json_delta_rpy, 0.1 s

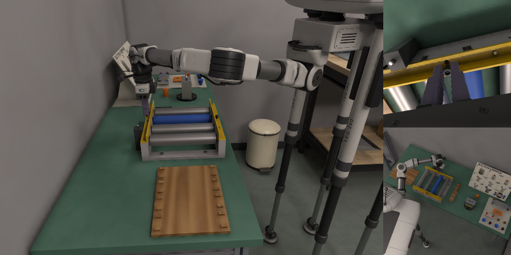R 783 -189 123, 0 0 -100, -21 -98 0, 12. Base. Camera 846 779 553, -22 -86 -47, -97 25 -1

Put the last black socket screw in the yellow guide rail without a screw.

{"arm": {"position": {"x": -0.3, "y": 0.1, "z": -0.5}, "grip": 0.00}}
